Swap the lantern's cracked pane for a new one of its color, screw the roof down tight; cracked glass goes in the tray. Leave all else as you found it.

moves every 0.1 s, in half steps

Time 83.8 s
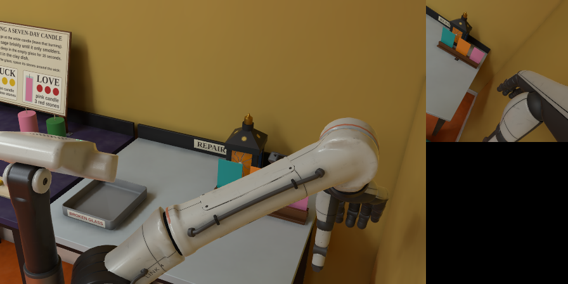C527 R563635421501600500553500585136t521485675i530648677m506649678r482650673l460647646e462622373

hold
R500496500
R500490500e500490500
R500482500e500480500
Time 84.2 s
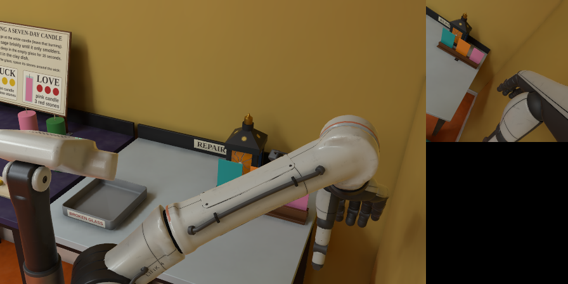C527 R563633421501600500553500585136t521485675i530648677m506649678r482650673l460647646e462621373

R500472500e500470500
R500464500e500464500
R502454501e502458501
R503448499e506456501
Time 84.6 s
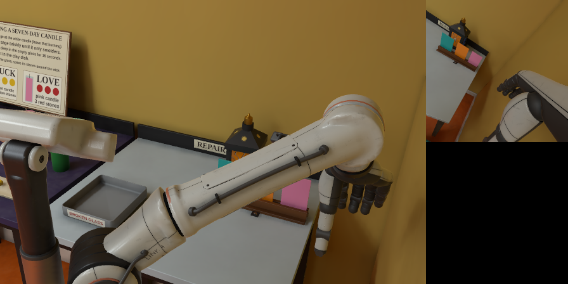C527 R563624421501600500553500585136t521485675i530648677m506649678r482650673l460647646e462614373

R501452498e504458502
R500460500e500460500
R500460500e498460499
R500458500e500460500
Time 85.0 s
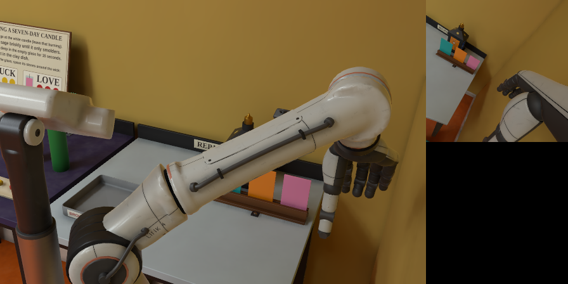C527 R563614421501600500553500585136t521485675i530648677m506649678r482650673l460647646e463604374

R500458500e500460500
R500462500e498460499
R500460500e498458499
R500458500e500458500
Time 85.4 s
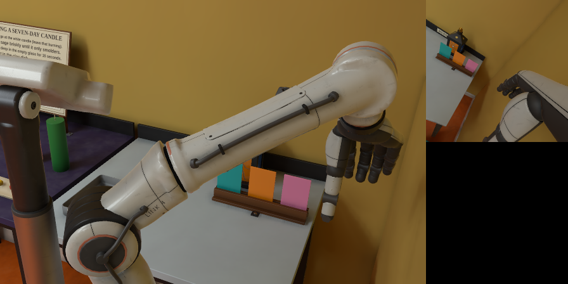C527 R563605421501600500553500585136t521485675i530648677m506649678r482650673l460647646e462595374

R500458500e500458500
R500458500e500458500
R500460500e500460500
R500460500e500460500
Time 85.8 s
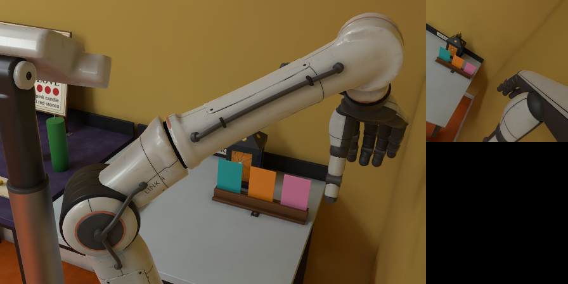C527 R563596421501600500553500585136t521485675i530648677m506649678r482650673l460647646e462586374

R500460500e500460500
R501462498e500460500
R501462498e500460500
R500460500e500460500
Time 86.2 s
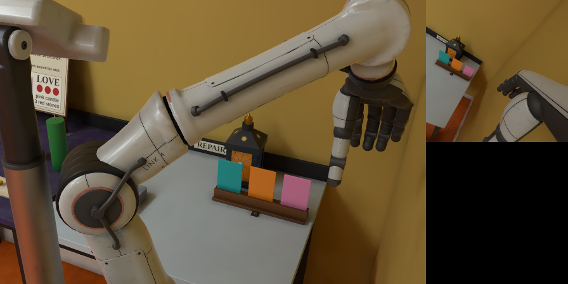C527 R563587421501600500553500585136t521485675i530648677m506649678r482650673l460647646e462577374

R500456500e500458500
R500458500e500458500
R502460501e500460500
R502462501e500460500
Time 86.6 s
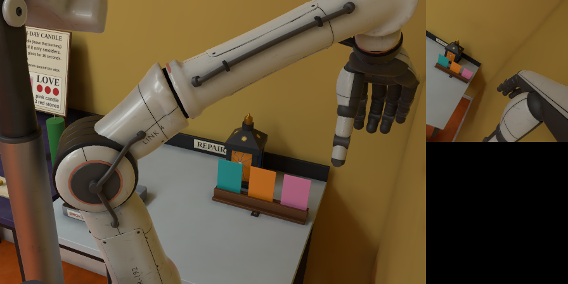C527 R563578421501600500553500585136t521485675i530648677m506649678r482650673l460647646e462568374

R500464500e498460499
R500468500e494460499
R500478500e494470499
R500488500e498486499
